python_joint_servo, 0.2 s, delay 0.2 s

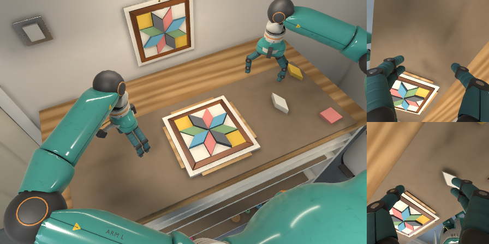R joints 114 65 -64 83 -81 104 -2, 569 -226 131, 0 1 -100, -68 -74 0, 95, tips 0 -57 145, 12 55 146, -12 56 147. L joints 137 84 -99 101 -67 90 64, 497 292 129, -1 1 -100, 93 37 -1, 95, tips 0 57 146, 12 -55 146, -12 -56 147. Torso joints 391. Base. Camera 42 270 778, 56 -18 -81, -39 -92 -6
right.servo_j([1.995, 1.130, -1.120, 1.443, -1.422, 1.821, -0.028])
right.gripper.move(0.095)
right.move_thumb(0.000, -0.057, 0.145)
right.move_index(0.012, 0.055, 0.146)
right.move_middle(-0.012, 0.056, 0.147)
left.servo_j([2.395, 1.467, -1.730, 1.763, -1.176, 1.570, 1.126])
left.gripper.move(0.095)
left.move_thumb(0.000, 0.057, 0.146)
left.move_index(0.012, -0.055, 0.146)
left.move_middle(-0.012, -0.056, 0.147)
torso.move(0.391)
base.move(0.000, 0.000, 0.000)

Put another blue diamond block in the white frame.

finish()
